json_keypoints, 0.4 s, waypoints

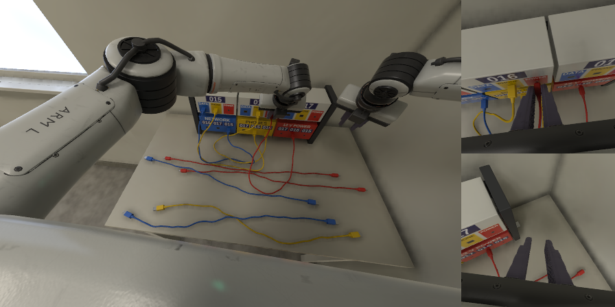R 582 -329 216, 46 -31 -83, -55 -83 0, 27. L 637 -81 175, 55 2 -83, 2 -100 0, 13. Base. Camera 141 11 577, 58 8 -81, 14 -99 0
{"right": {"points": [526.9, -291.8, 316.0, 595.0, -309.2, 215.9, 569.0, -348.1, 216.0]}, "left": {"points": [571.0, -83.0, 275.1, 637.6, -97.6, 175.0, 636.8, -64.7, 175.1]}, "base": [0.0, 0.0, 0.000]}

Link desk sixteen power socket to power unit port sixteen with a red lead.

{"right": {"points": [527.8, -292.1, 315.0, 595.8, -309.4, 214.9, 570.0, -348.4, 215.0]}, "left": {"points": [583.1, -81.2, 275.0, 651.1, -93.5, 176.0, 650.4, -65.6, 176.0]}, "base": [-0.2, 0.1, 0.000]}
